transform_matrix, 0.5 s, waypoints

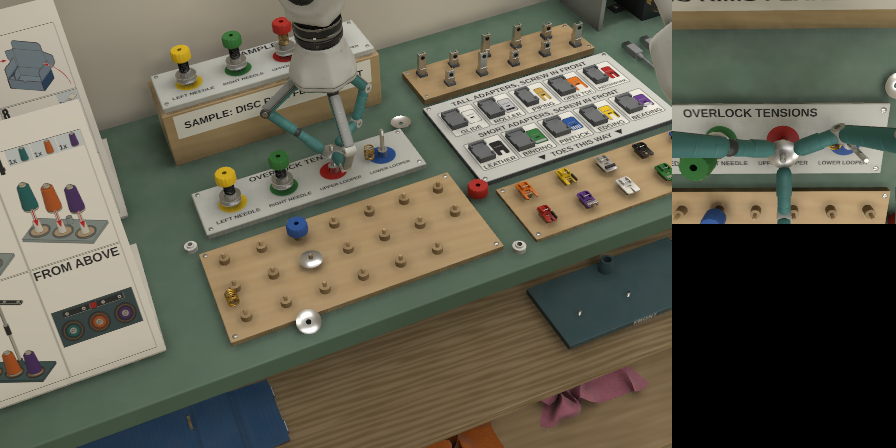R 245 -732 12, 0 0 -100, -93 38 0, 22, tips 0 -17 166, 15 8 166, -15 9 166. Base. Camera 368 112 732, -10 -71 -70, -97 22 -9
matrix: -0.380 -0.925 0.003 0.245 -0.925 0.380 -0.004 -0.732 0.002 -0.005 -1.000 0.012; gripper: 0.022; thumb: 0.000 -0.017 0.166; index: 0.015 0.008 0.166; middle: -0.015 0.009 0.166
base: 0.000 0.000 0.000

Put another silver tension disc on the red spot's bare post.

matrix: -0.379 -0.925 0.002 0.244 -0.925 0.379 -0.002 -0.732 0.001 -0.003 -1.000 0.004; gripper: 0.007; thumb: 0.000 -0.014 0.165; index: 0.011 0.007 0.165; middle: -0.011 0.006 0.165
